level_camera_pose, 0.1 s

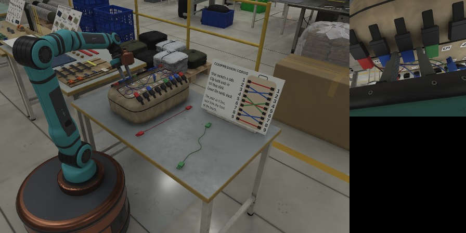R -280 705 1449, 38 85 -36, 69 -1 73, 34. Camera 884, 0 56 83, 100 0 0
R430676612538585464569499573034

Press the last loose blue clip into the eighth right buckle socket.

R430670613539585465568499574034
